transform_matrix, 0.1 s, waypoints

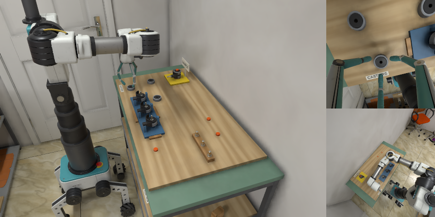R 375 154 61, 0 -1 -100, -71 -71 1, 61, tips 0 -37 199, 32 19 199, -32 19 199. Base. Camera 211 -1129 782, 22 78 -59, 96 -29 -3
matrix: 0.705 -0.709 -0.002 0.375 -0.709 -0.705 -0.005 0.154 0.002 0.005 -1.000 0.061; gripper: 0.061; thumb: 0.000 -0.037 0.199; index: 0.032 0.019 0.199; middle: -0.032 0.019 0.199
base: 0.000 0.000 0.000

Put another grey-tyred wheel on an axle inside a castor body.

matrix: 0.700 -0.715 0.003 0.375 -0.715 -0.700 0.000 0.154 0.002 -0.002 -1.000 0.060
